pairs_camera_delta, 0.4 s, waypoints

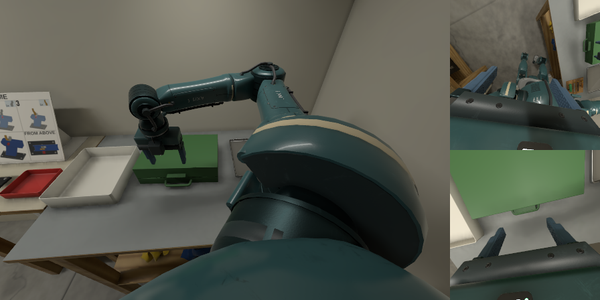R -180 31 514, -2 65 76, 100 -1 3, 86. L -327 28 -97, 0 76 65, 50 -57 66, 110. Base. Head -60 41. Camera 521, 0 -76 -65

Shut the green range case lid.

R: position x=+0 y=-1 z=-2 rotation rx=+0.0 ry=+0.0 rz=-0.1 | L: position x=+0 y=+0 z=+0 | base forward=+0 left=+0 turn_left=+0.0
